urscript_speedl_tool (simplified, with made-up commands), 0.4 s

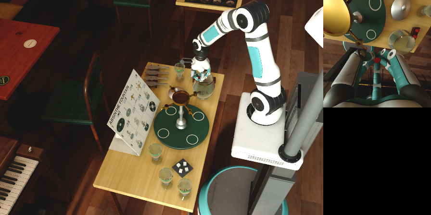R 149 1290 1238, 1 100 1, 86 -1 51, 13, tips 0 -14 146, 14 -4 146, 8 12 146, -9 12 146, -13 -4 147. Base. Camera 1609, -4 78 62, 100 5 0

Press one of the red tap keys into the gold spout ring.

speedl(in_tool([-0.080, -0.110, 0.022, 0.01, 0.01, -0.01]), a=5)
rq_move(255)
set_thumb([0.000, 0.000, 0.000])
set_index([0.000, 0.000, 0.000])
set_middle([0.000, 0.000, 0.000])
set_ring([0.000, 0.000, 0.000])
set_little([0.000, 0.000, 0.000])
set_base([0.000, 0.000, 0.000])
